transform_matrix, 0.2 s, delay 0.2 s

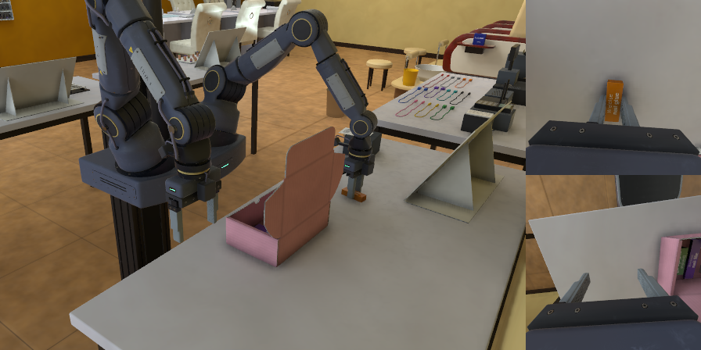R 413 -316 922, 0 0 -100, 4 100 0, 87. L 518 272 796, -1 0 -100, 18 98 0, 25. Base. Camera 969 -885 1409, -51 75 -42, 82 58 3
right matrix: -0.999 0.037 0.003 0.413 0.037 0.999 -0.002 -0.316 -0.003 -0.002 -1.000 0.922; gripper: 0.087
left matrix: -0.984 0.181 -0.006 0.518 0.181 0.984 0.003 0.272 0.007 0.002 -1.000 0.796; gripper: 0.025
base: 0.000 0.000 0.000

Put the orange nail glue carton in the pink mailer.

right matrix: -0.999 0.037 0.003 0.413 0.037 0.999 -0.001 -0.316 -0.003 -0.001 -1.000 0.922
left matrix: -0.987 0.163 -0.004 0.517 0.163 0.987 0.002 0.270 0.004 0.001 -1.000 0.881; gripper: 0.020
